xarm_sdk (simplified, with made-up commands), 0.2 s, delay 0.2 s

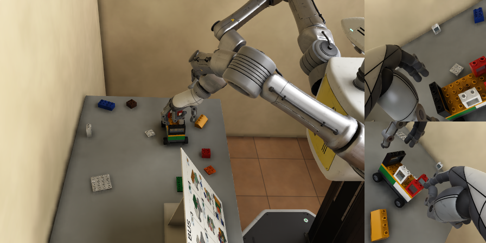R 469 -369 127, 12 1 -99, 91 39 12, 0, tips 27 86 102, 31 118 131, 5 43 70, -11 41 63. L 555 -199 133, 1 -7 -100, -99 -15 0, 75, tips 11 -5 133, 26 -97 135, 7 -96 135, -11 -43 71. Base. Camera 642 878 1076, -7 -75 -66, -100 4 6
right.set_servo_cartesian([468.8, -368.9, 126.9, 173.2, 2.0, 113.1])
right.set_gripper_position(0)
right.move_thumb(27.3, 85.6, 101.7)
right.move_index(31.3, 118.2, 131.2)
right.move_middle(5.2, 43.3, 69.9)
right.move_ring(-10.8, 40.7, 63.5)
left.set_servo_cartesian([554.8, -198.9, 132.7, -179.9, -3.8, -81.4])
left.set_gripper_position(617)
left.move_thumb(11.2, -4.9, 133.4)
left.move_index(25.8, -96.8, 135.2)
left.move_middle(7.0, -96.0, 135.3)
left.move_ring(-10.8, -43.4, 71.4)
base.move(0.0, 0.0, 0.0)

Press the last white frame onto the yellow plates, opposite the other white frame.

right.set_servo_cartesian([510.5, -417.8, 127.7, 176.5, 0.1, 97.5])
right.move_thumb(27.3, 85.8, 102.3)
right.move_index(31.2, 118.3, 131.2)
right.move_middle(5.4, 43.2, 68.8)
right.move_ring(-10.9, 40.9, 63.7)
left.set_servo_cartesian([555.9, -198.9, 131.9, -179.9, -3.8, -81.4])
left.set_gripper_position(620)
left.move_thumb(11.1, -5.9, 133.4)
left.move_index(25.8, -97.2, 135.2)
left.move_middle(7.1, -95.7, 134.9)
left.move_ring(-10.8, -43.2, 71.2)
base.move(-0.1, 0.0, 0.0)
